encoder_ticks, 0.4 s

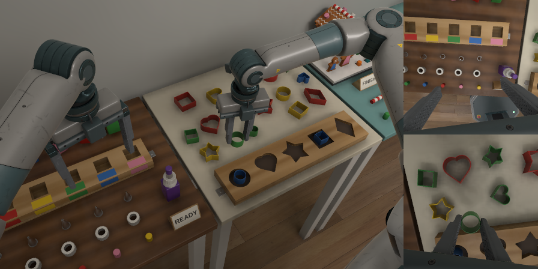R joints 105 40 -102 113 -81 83 -82, 556 -189 71, 0 0 -100, -46 -89 0, 41. L joints 115 36 -92 95 111 -101 61, 594 195 253, 0 0 -100, 0 -100 0, 128. Torso joints 570. Base. Camera 147 314 865, 47 -42 -78, -65 -76 2
3240,2508,883,3330,1124,2995,1115,41,3358,2460,1002,3130,3316,901,2737,128,570,0,0,2048

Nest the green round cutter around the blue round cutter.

3263,2446,900,3460,1145,2977,1302,38,3358,2460,1001,3129,3316,901,2737,128,570,0,0,2048
